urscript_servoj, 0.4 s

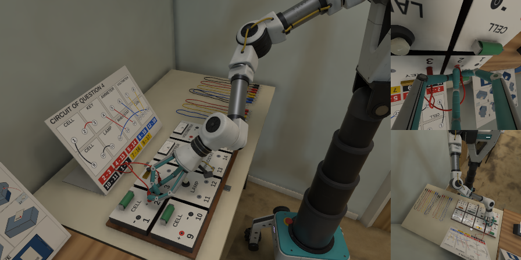R joints 61 -1 -115 72 10 -53 61, 642 231 70, 69 25 -68, 29 76 58, 15, tips 0 1 195, 15 12 197, 18 -10 178. Torso joints 517. Base. Camera 444 753 711, 9 -79 -60, -99 -12 0
servoj([1.0704, -0.0237, -2.0158, 1.2481, 0.1814, -0.9262, 1.0599])
rq_move(234)
set_thumb([0.000, 0.001, 0.195])
set_index([0.015, 0.012, 0.197])
set_middle([0.018, -0.010, 0.178])
set_torso([0.517])
set_base([0.000, 0.000, 0.0000])

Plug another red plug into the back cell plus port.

servoj([1.0665, -0.0240, -2.0176, 1.2410, 0.1787, -0.9189, 1.0607])
rq_move(254)
set_thumb([0.000, 0.002, 0.196])
set_index([0.010, 0.007, 0.195])
set_base([0.000, 0.000, 0.0001])
